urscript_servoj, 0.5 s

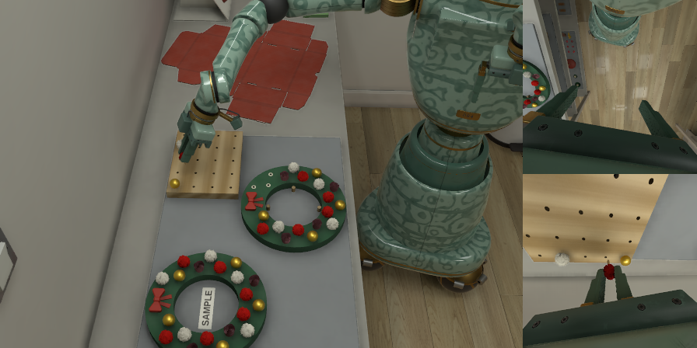R joints 68 77 -66 74 85 -77 80, 503 -664 102, 24 -35 -90, 83 56 0, 17. L joints 132 19 -94 118 150 -100 126, 348 28 311, 0 0 -100, 0 100 0, 110. Torso joints 259. Base. Camera 1392 -209 1105, -65 -19 -74, -28 96 0
servoj([1.1833, 1.3524, -1.1597, 1.2981, 1.4920, -1.3353, 1.4006]) # right
rq_move(215) # right
servoj([2.3033, 0.3354, -1.6361, 2.0557, 2.6127, -1.7375, 2.2049]) # left
rq_move(0) # left
set_torso([0.259])
set_base([0.000, 0.000, 0.0000])

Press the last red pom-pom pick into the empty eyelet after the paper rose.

servoj([1.1454, 1.4437, -1.1733, 1.7749, 1.4572, -1.5237, 1.8593]) # right
rq_move(227) # right
set_base([0.000, 0.000, 0.0001])
